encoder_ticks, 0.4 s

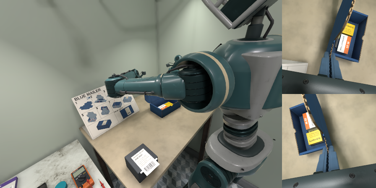R joints 56 14 -24 53 57 -100 -76, 595 -150 172, -5 48 -87, 100 5 -2, 2. L joints 80 35 -92 77 104 -57 -42, 561 104 173, 9 -49 -86, -98 -22 2, 2. Torso joints 496. Base. Camera -188 521 615, 80 -39 -46, -48 -87 -10
2689,2203,1776,2653,2702,911,1182,2,2955,2451,1006,2928,3234,1394,1567,2,496,0,0,2048

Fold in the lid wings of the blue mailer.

2590,2227,1813,2843,2656,946,1424,0,2981,2489,955,3057,3082,1487,1910,0,496,0,0,2048
